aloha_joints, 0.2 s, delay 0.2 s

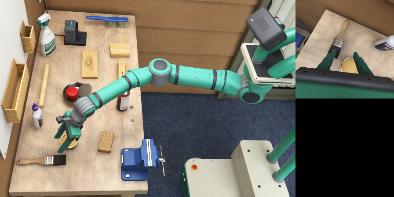R joints 17 88 -92 54 -102 62 24, 938 139 959, 44 11 -89, 28 -96 1, 68. Camera 764 946 2319, -15 -62 -77, -99 7 13
[0.302, 1.536, -1.611, 0.947, -1.773, 1.086, 0.416, 0.53]

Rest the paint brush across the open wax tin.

[0.098, 1.526, -1.646, 0.699, -1.878, 1.032, 0.668, 0.53]
